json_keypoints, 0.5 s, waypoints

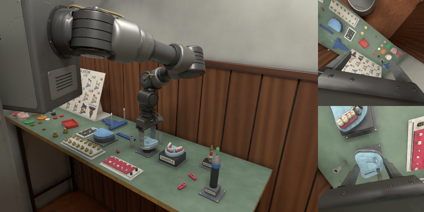R 468 -285 63, 0 0 -100, -92 39 0, 70. L 561 293 428, 0 0 -100, 0 100 0, 110. Base. Camera -481 -556 587, 92 21 -34, 23 -97 2
{"right": {"points": [467.7, -285.1, 183.4, 509.4, -302.3, 63.4, 426.6, -267.0, 63.3]}, "left": {"points": [561.3, 293.4, 547.8, 561.1, 358.3, 427.8, 561.2, 228.3, 427.8]}, "base": [0.0, 0.0, 0.000]}

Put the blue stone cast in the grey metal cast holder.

{"right": {"points": [467.7, -285.6, 179.9, 504.6, -300.8, 59.8, 430.8, -269.5, 60.0]}, "left": {"points": [561.3, 292.8, 547.9, 561.1, 357.8, 427.9, 561.1, 227.8, 427.9]}}
